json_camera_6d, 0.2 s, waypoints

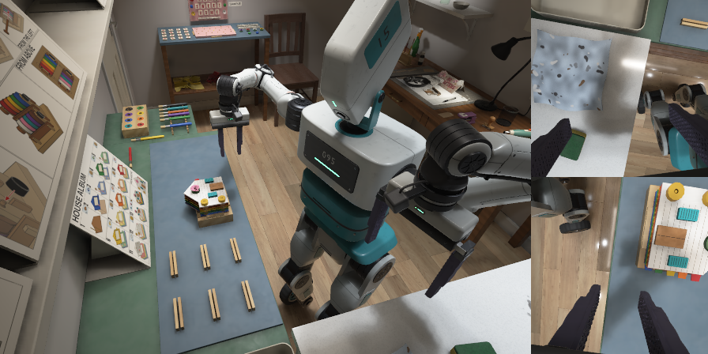R -129 -94 1211, -4 76 65, -96 15 -23, 50. L 250 156 607, -3 76 65, -57 -55 61, 128. Base. Camera 912, 3 -76 -65
{"right": {"position": [-0.129, -0.094, 1.211], "rotation": [0.271, 0.636, -0.722, -0.962, 0.149, -0.229], "gripper": 0.050}, "left": {"position": [0.250, 0.156, 0.607], "rotation": [-0.821, 0.357, -0.446, -0.571, -0.550, 0.610], "gripper": 0.128}, "base": [0.000, 0.000, 0.000]}

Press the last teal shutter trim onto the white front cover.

{"right": {"position": [-0.120, -0.102, 1.215], "rotation": [0.272, 0.638, -0.721, -0.962, 0.158, -0.223], "gripper": 0.050}, "left": {"position": [0.250, 0.157, 0.607], "rotation": [-0.820, 0.357, -0.447, -0.571, -0.550, 0.610], "gripper": 0.128}, "base": [0.000, 0.000, 0.000]}
